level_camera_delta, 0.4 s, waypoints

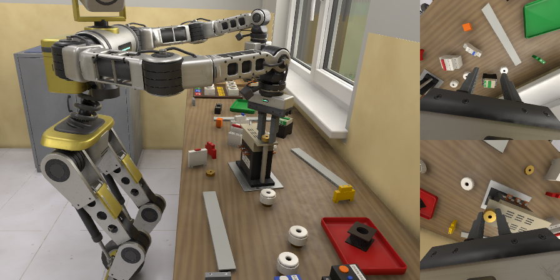R 166 344 847, 0 100 0, -74 0 68, 25. L 191 270 1339, 0 100 0, 71 0 70, 48. Base. Camera 502, 1 39 92, 100 -3 0

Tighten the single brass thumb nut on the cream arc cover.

R499500499500604500475 L500500500500499500500 B500500500
